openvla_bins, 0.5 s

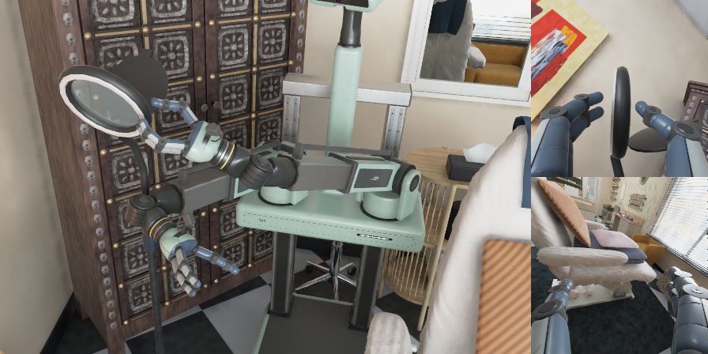R -111 214 1046, 74 56 -38, -50 7 -86, 126, tips 0 -75 146, 12 74 147, -12 74 147. L -230 -124 985, -85 -47 -24, 31 -81 50, 44, tips 0 31 145, 12 -30 147, -12 -30 147. Camera 1772, 3 -88 -47

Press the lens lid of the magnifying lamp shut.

128 128 128 128 128 128 255 128 128 128 128 128 128 128 128 128 136 133 131 128 128 128 93 128 128 128 128 128 128 128 128 128
